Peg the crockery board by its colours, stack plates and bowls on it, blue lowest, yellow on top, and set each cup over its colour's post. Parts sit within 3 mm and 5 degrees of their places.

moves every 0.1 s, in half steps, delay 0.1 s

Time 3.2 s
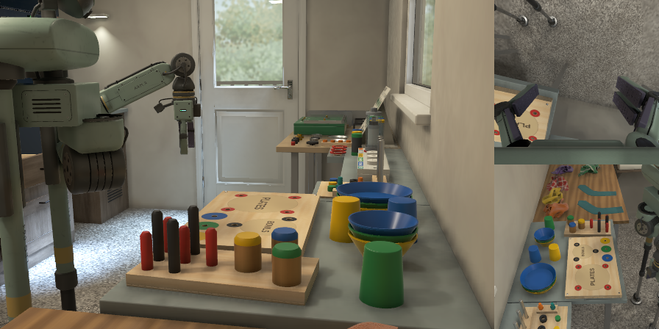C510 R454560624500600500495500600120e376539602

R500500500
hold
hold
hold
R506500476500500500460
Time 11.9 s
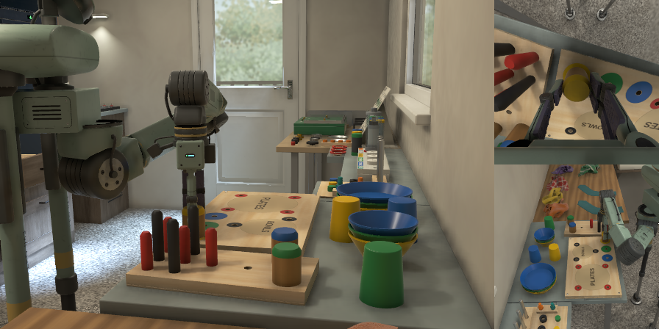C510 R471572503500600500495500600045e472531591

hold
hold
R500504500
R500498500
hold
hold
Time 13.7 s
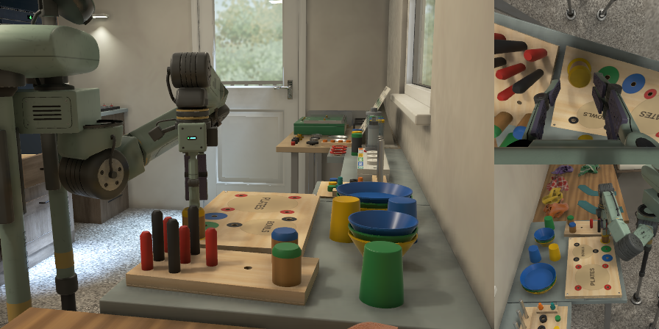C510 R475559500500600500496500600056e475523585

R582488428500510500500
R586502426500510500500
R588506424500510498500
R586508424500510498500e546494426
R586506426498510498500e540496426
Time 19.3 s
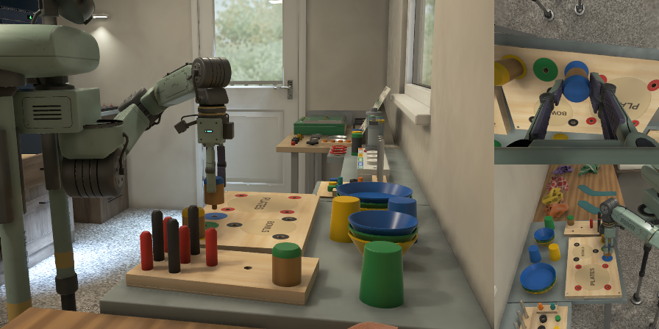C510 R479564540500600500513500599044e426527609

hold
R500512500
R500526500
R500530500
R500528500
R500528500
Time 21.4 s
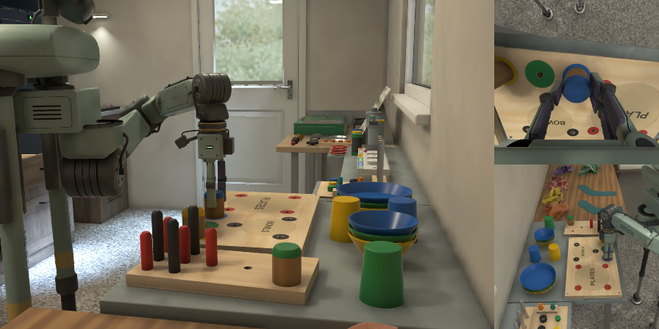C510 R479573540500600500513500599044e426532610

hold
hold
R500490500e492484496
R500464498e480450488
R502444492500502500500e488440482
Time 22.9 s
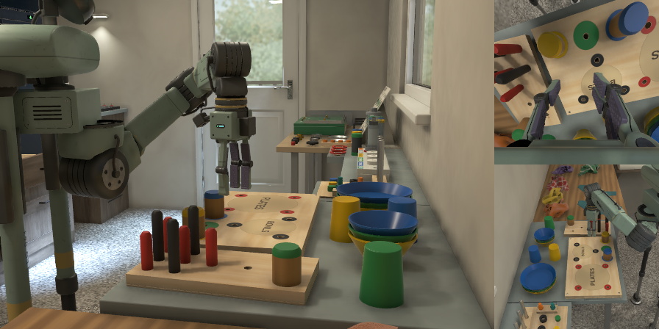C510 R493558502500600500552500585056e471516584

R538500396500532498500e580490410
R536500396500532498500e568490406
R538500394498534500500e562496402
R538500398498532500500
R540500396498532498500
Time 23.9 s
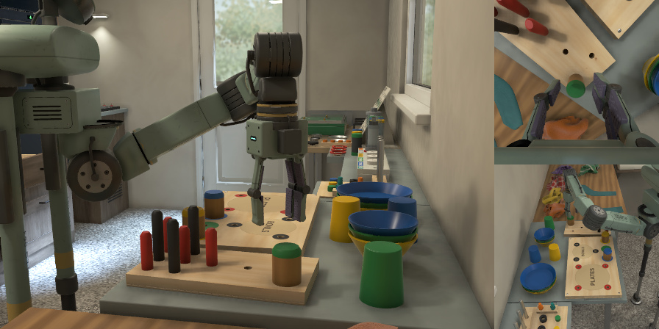C510 R512558448500600501591500542056e499517533

R510520484
R502518496
R502510502
R502504502500500500500
hold
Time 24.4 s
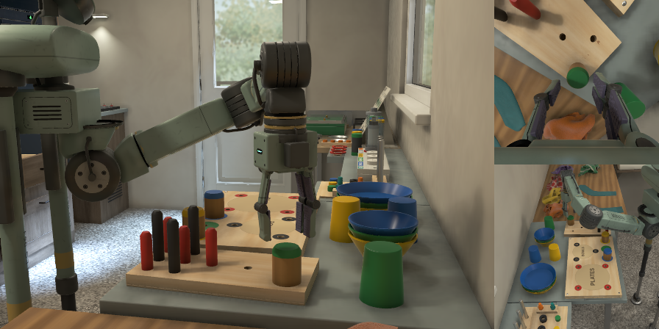C510 R514562445500600500592500539056e500519532

R500500500
R500508500
R502528502e502506506
R502546502
R502548502
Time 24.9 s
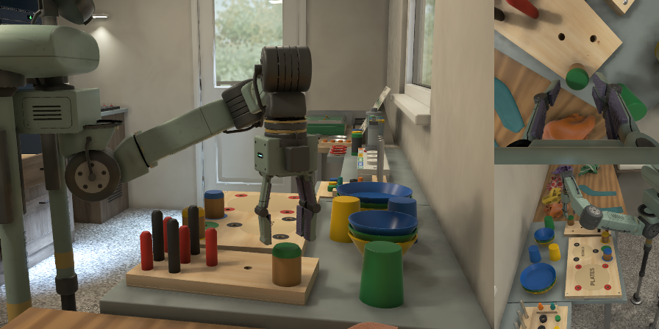C510 R514566445500600500592500539056e500521533

R500538500
R500520500
hold
hold
R500500500500500500479
hold
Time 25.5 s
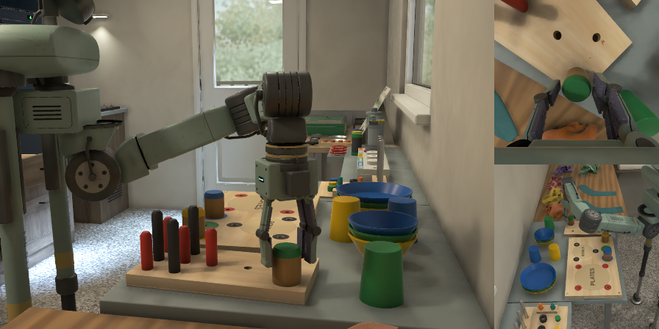C510 R514572445500600500592500539056e501523534

hold
hold
hold
hold
hold
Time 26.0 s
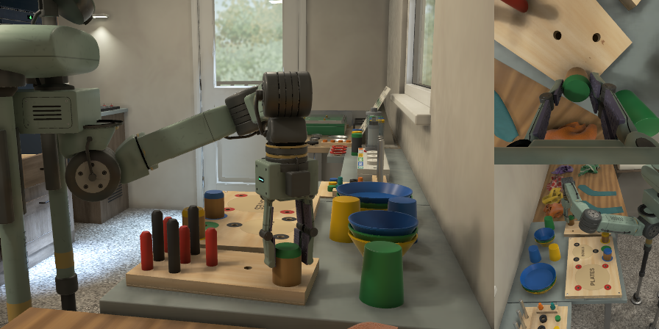C510 R514572445500600500592500539044e501523533

hold
R500476502
R498452506e490474502
R488434520e484466516
R480434540e482470534
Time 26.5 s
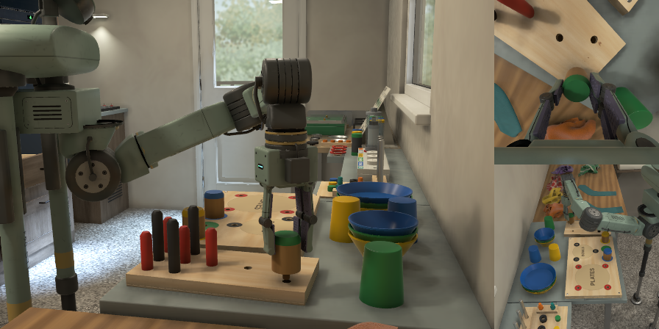C510 R513564447500600500592500539044e500519535

R468450566e478478560
R460472584e474486580
R454486594e472498592
R452490596e468504592
R452494594e464508590
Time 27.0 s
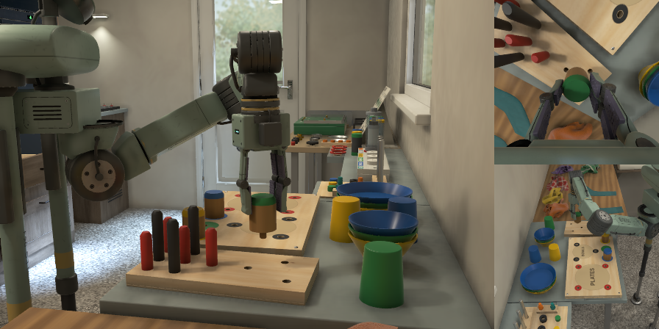C510 R502556468501600499592499539044e492516556

R452494594e460510588
R452492596e454512588
R452492596
R452494594
R452494596e438522580
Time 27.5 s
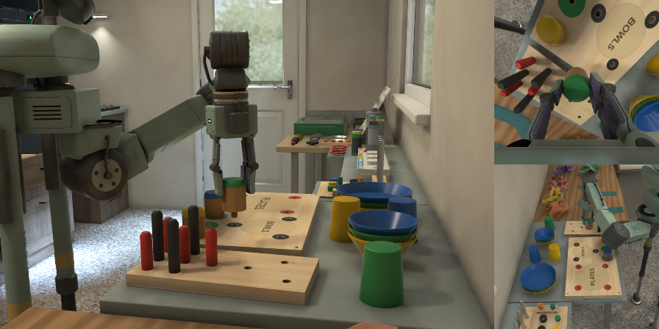C510 R490554493501600500592499539044e480521579

R454494596e414504584
R454494594e404504580
R454502590e394504574
R460514580e390504566
R472536558e408506548
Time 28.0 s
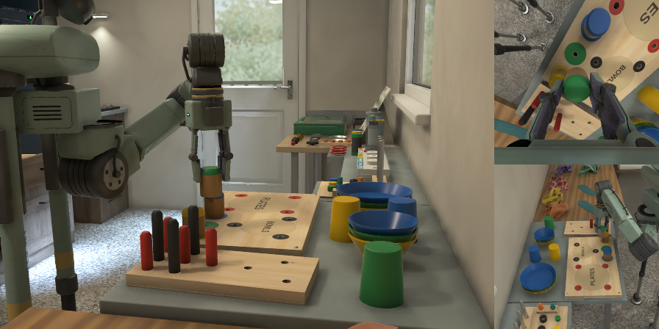C510 R478554517501600500592499539044e454523600

R482554534e446522532
R492550514e480524516
R498530504e494514508
R500514500
hold
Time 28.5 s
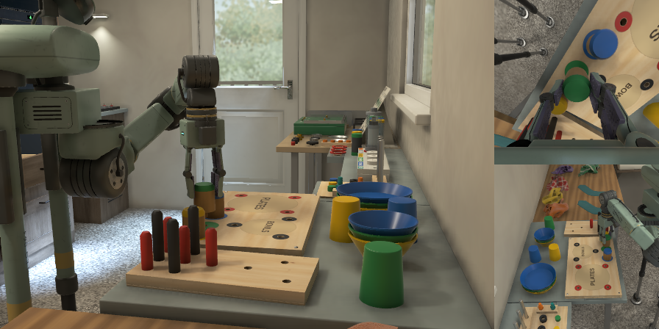C510 R475564522500600500592500539044e447527604

hold
hold
R500512500
R502526500
R502530500
R500526500
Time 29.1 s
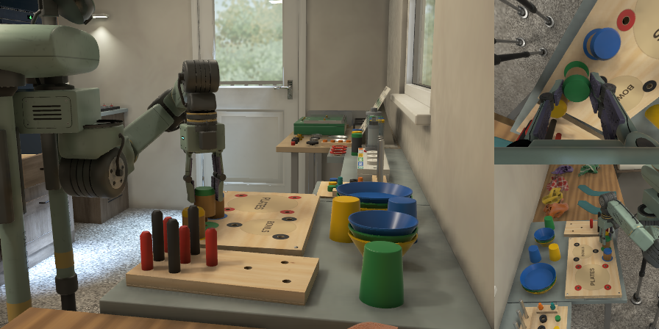C510 R476568522500600500592500539044e447529605

R500528500
R500532500
R500528500
hold
hold
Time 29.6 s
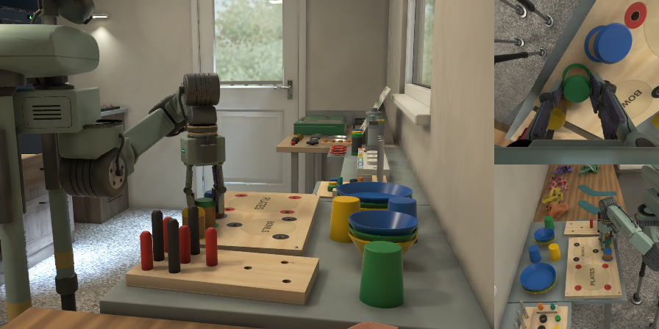C510 R475573522500600500592500539045e447531605

R502502500
R502496500
hold
hold
R500500500500500500500
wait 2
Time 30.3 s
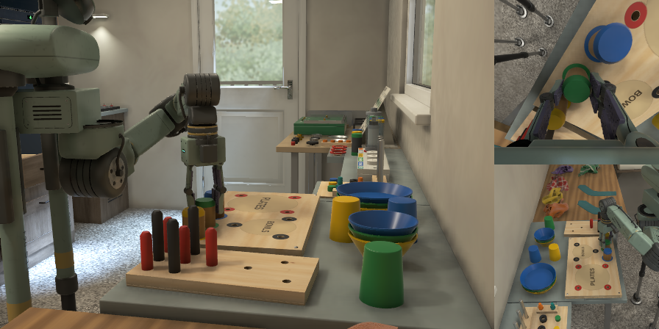C510 R476573522500600500592500538044e448531605

hold
R500500500500500500512
hold
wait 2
R500498500
R500478500
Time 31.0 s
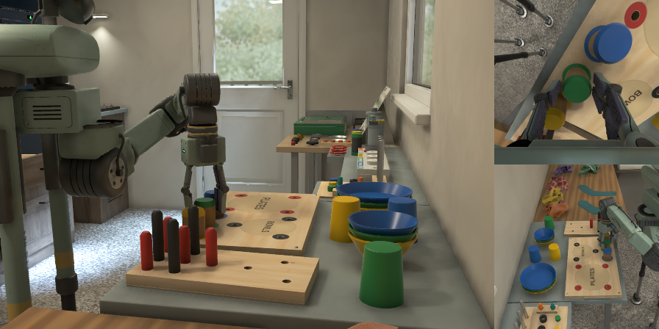C510 R476573522500600500592500539056e448531605

R500454498
R496442484500504498500
R488446464500510500473
R480458438500518500500e546448460
R474470416500526500500e562442444
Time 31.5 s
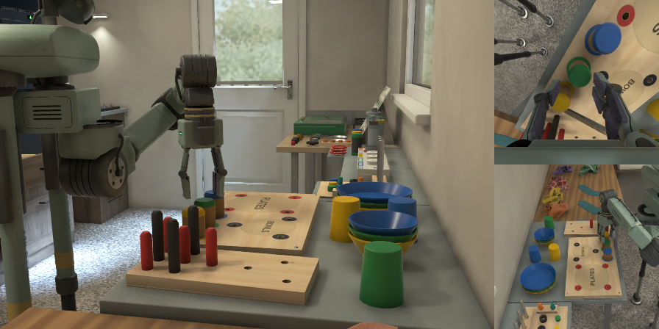C510 R474561517500600500594500534054e453522599

R470478404500530500500e570440430
R468478402500530502500e594462416
R466478398498530502500e608482402
R468480400498530500500e608494390
R468480404498528500500e598500380
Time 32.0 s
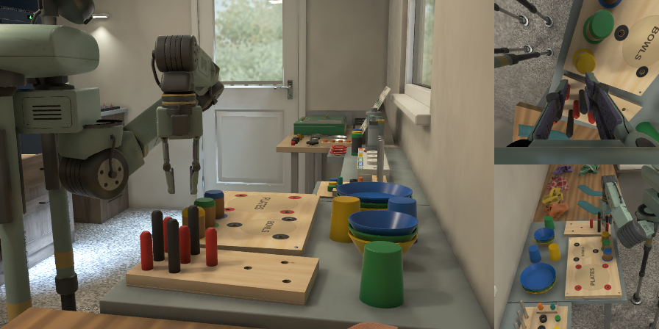C510 R466554491500600501600500508029e478512576

R470480406498528500500e578494382
R476488422498522502500e556498400
R482500446500516500500e544512424
R490512474498508500500e528520458
R496518490
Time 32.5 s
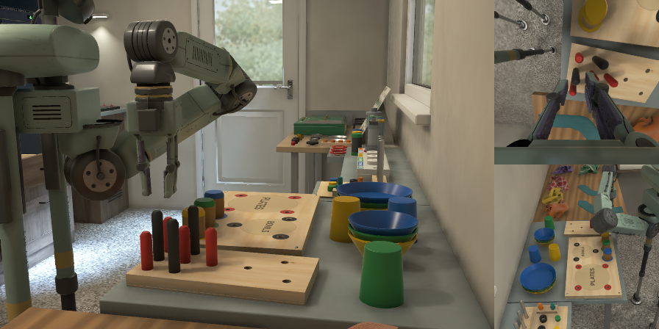C510 R459552472500600501599500488029e492513552

R500514500
hold
hold
R500500500
R500502500
R500520500
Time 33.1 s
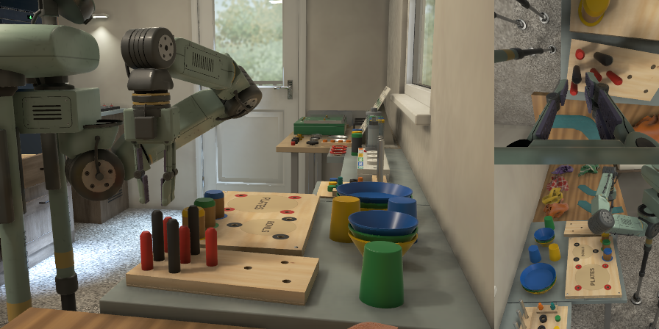C510 R459554471500600500599500487029e493514552

R500544500
R500556500
R500552500
R500532500
R500514500
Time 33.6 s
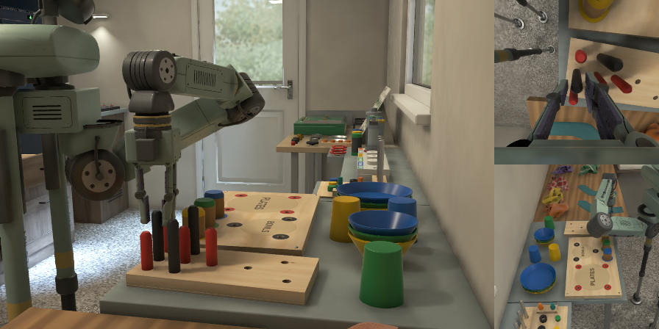C510 R459565471500600500599500487029e495519553

R500502500500500500500
R500500500500500500480
hold
hold
hold
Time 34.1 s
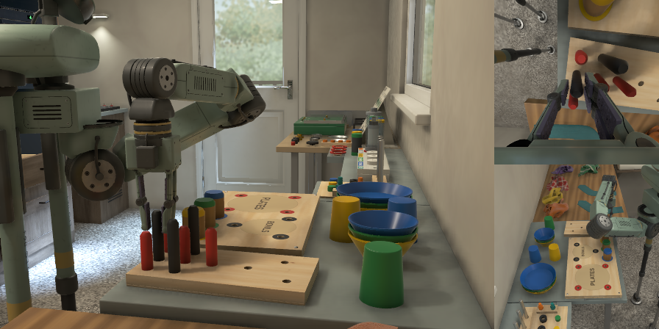C510 R459566471500600500599500487021e495519553

hold
hold
hold
hold
R500472500
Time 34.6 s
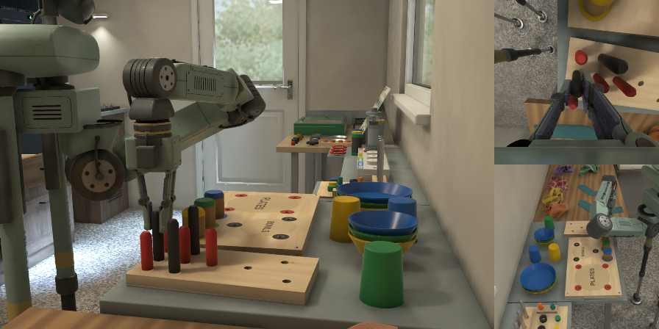C510 R459566471500600500599500487018e495519553

R500442500e488476498
R502414502e484466498
R506402510e482466500
R520408532e482482520
R536426556e484506544
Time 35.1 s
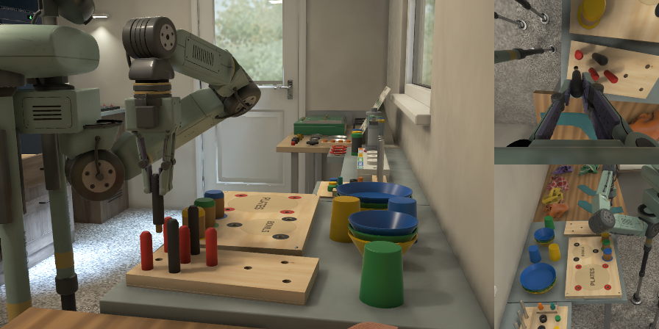C510 R461545474500600499599500487018e491513555

R550464578e484532568
R558496590e462530596
R562516598e432518616
R562520598e412506616
R560522594e404502602
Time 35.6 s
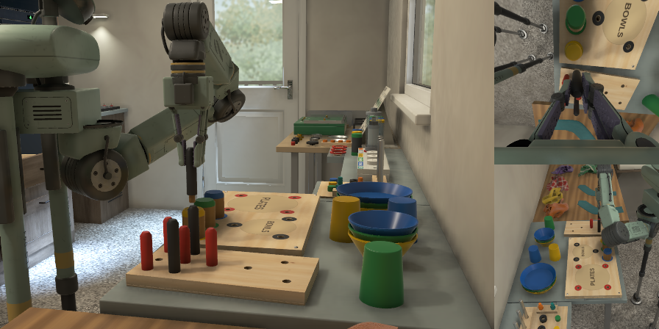C510 R476542497500600499599500487018e478519580

R560524594e404502584
R560524594e412508570
R556528588e414500556
R542544568e428500542
R524554542e460514526
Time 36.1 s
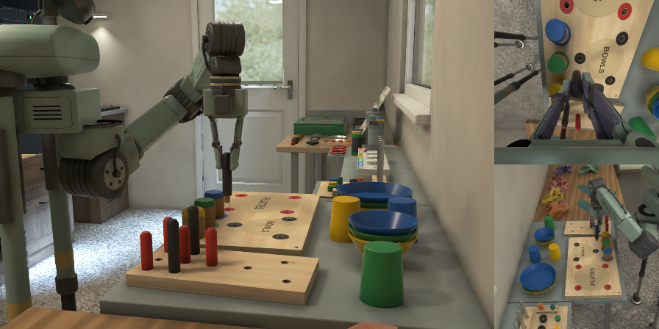C510 R490552521500600499599500487018e455520598

R514548520e486520514
R506532506
R500516500
hold
hold
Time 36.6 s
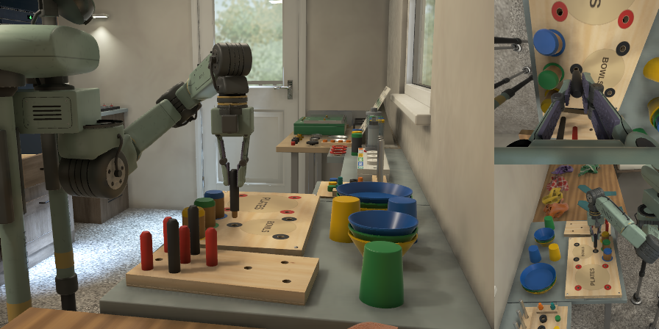C510 R492558522500600500599500487018e453524600

hold
R500512500
R500524500
R500530500
R500528500
R498530500
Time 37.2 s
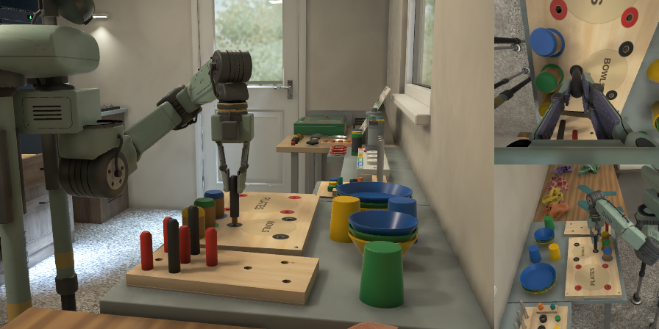C510 R492563522500600500599500487018e454527601

R500532500
R500526500
hold
R500510498
hold
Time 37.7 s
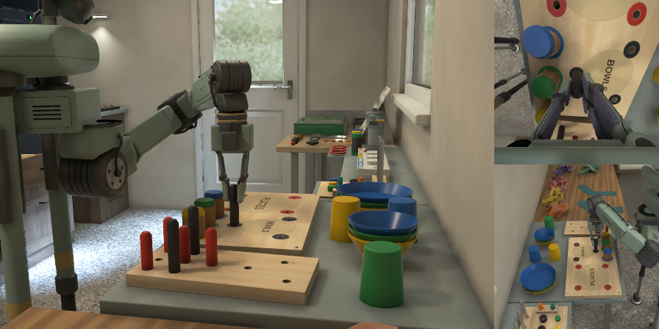C510 R491567522500600500599500488018e454529602

hold
R500502500e498496498
R500498500e496492498
R500496500
hold
hold
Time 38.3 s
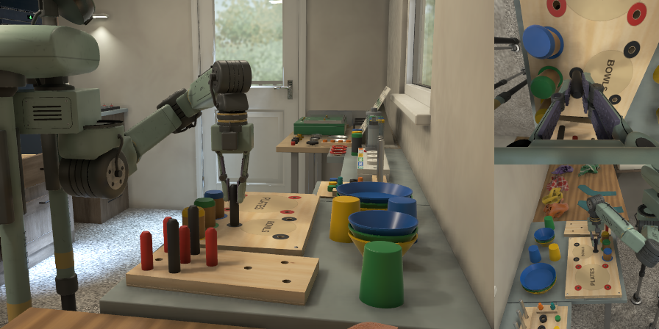C510 R491567523500600500599500487018e453528602

R500500500
hold
hold
hold
R500500500500500500512
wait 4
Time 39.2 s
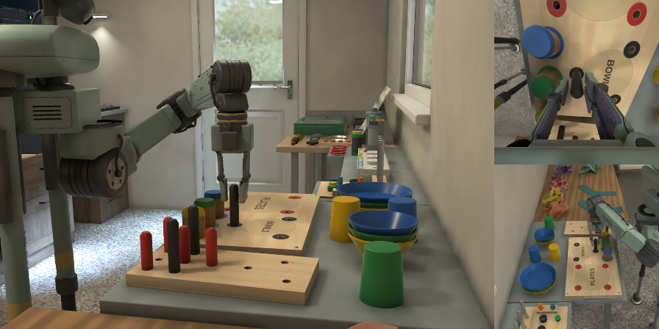C510 R491567523500600500599500487030e453528602

hold
R500490500
R500468498
R498448494
R494438484e506460480
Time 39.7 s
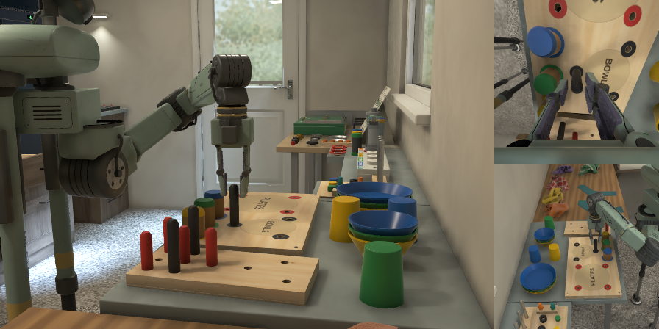C510 R491561522500600500599500487030e454525600

R488440466500502500500e512450472
R478456442502504500500
R470474422500506500500
R464490412
R462498408500504502500e562474440
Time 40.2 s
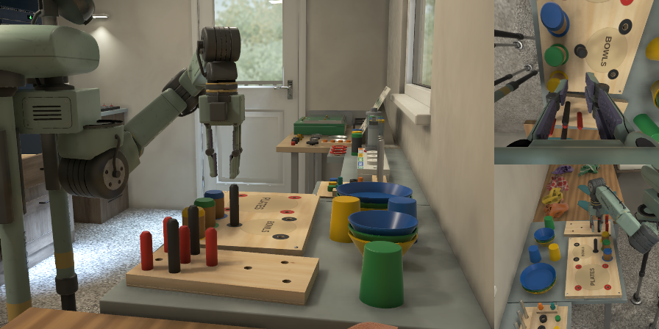C510 R485550506501600500599500484030e461513590

R462500404500506502500e580488430
R464500406498506500500e584500424
R466498414498506500500e582508420
R470502424e566506424
R480508444e542502444
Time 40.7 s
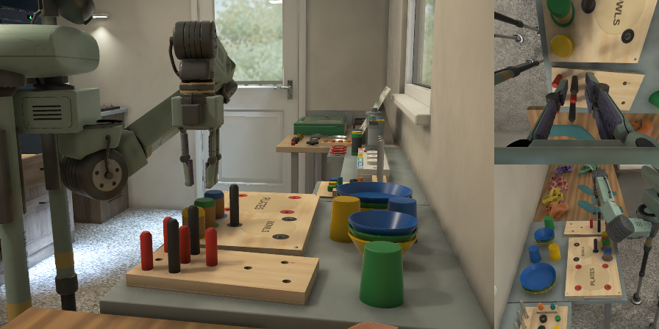C510 R476550483500600501598500479030e481511570

R486514466498502500500e530512466
R494518488e526526484
R498520498e520528494
hold
R500502500
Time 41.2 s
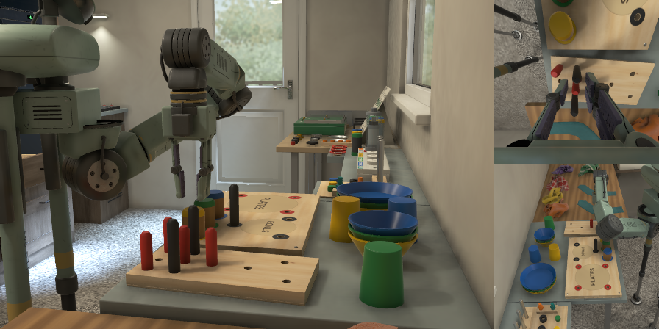C510 R474554478500600500598500479030e487515565

hold
hold
R502526500
R502550500
R500560500
R500550500
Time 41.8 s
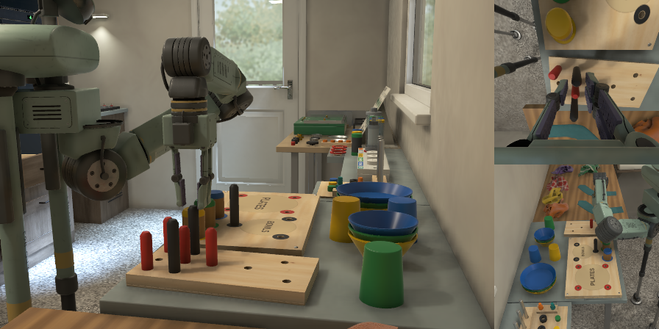C510 R474561478500600500598500479030e489519566

R500528500
R500510500
hold
R500500500500500500479
hold
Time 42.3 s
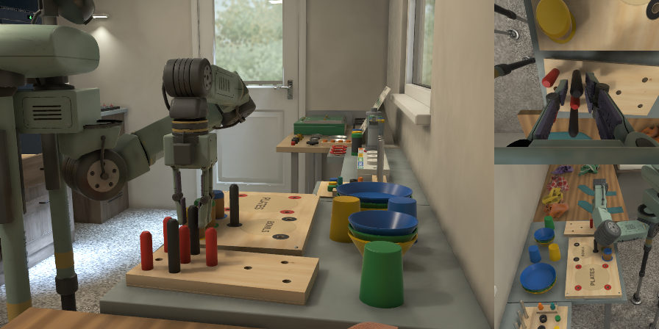C510 R474566478500600500598500479030e489521566

hold
hold
hold
hold
hold
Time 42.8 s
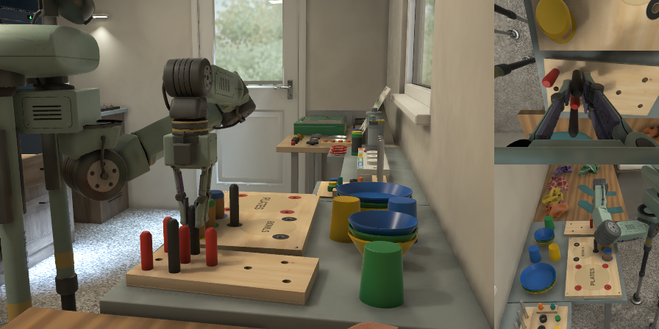C510 R474566478500600500598500479018e489521566

hold
R502476502
R504454506e488480502
R516446520e482484514
R532450536
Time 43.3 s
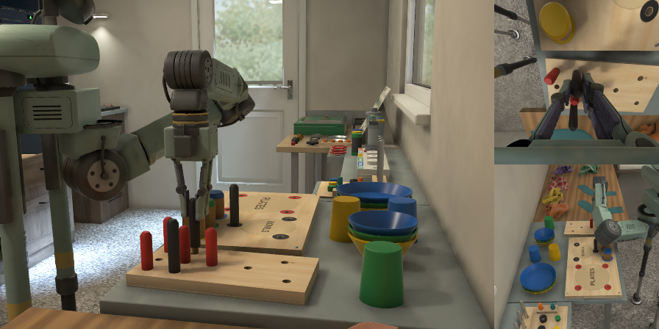C510 R475560479500600500598500479018e487518567

R550466556
R562484570e474530554
R570494578502500500500e454512564
R570496578e438488562
R570496578e440486554
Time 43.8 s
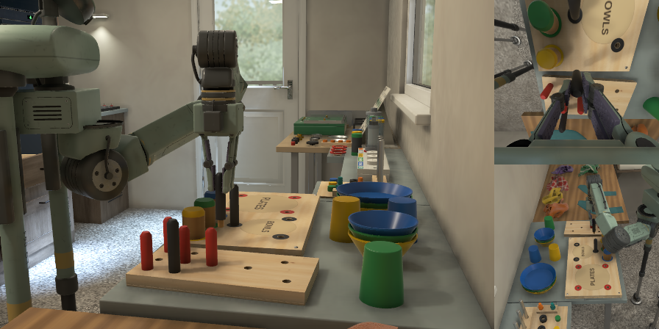C510 R490554496499600500598501478018e477522582

R568496576e454500544
R568498578e452494536
R568496576e460494528
R570496578e472502522
R566496574e470490516
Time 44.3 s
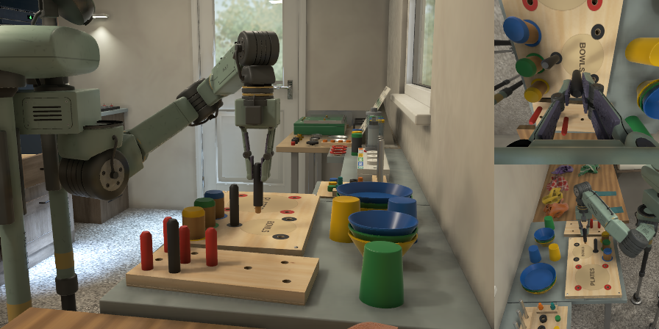C510 R508552516499600500598501478018e467522592

R560498568e474488512
R552500558e488498508
R538514540
R524528524
R510528510
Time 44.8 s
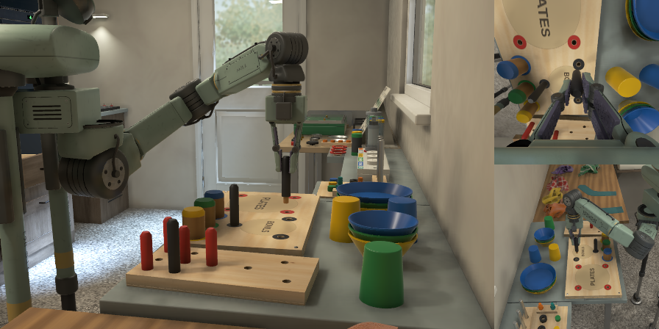C510 R521554531499600500598500479018e463523594

R502524502
R500514498
hold
hold
hold
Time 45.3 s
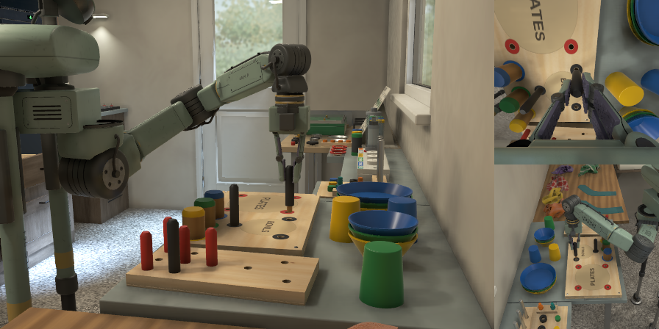C510 R522558532500600500598500479018e464525595

R500512500
R498524498
R498530500e496510506
R500530500
R500530500
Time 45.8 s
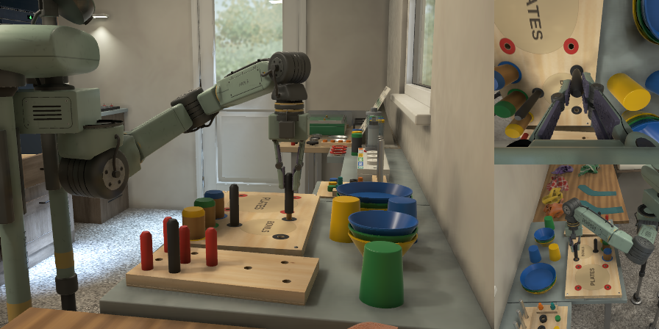C510 R522564532500600500598500479018e463527596

R500532500
R500526500
hold
hold
R500504500
R500498500
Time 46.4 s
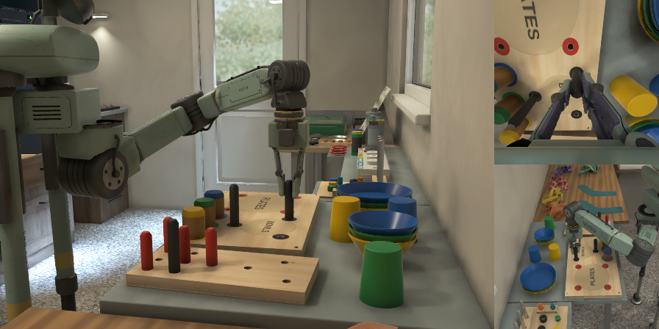C510 R522566532500600500598500479018e463529597

R500496498
hold
hold
R500496500
R500500500
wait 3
R500500500500500500512
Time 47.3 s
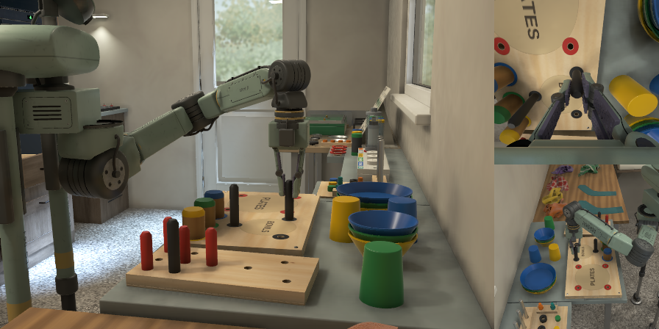C510 R522566532500600500598500479018e463529597

hold
hold
hold
R500498500
R500478500
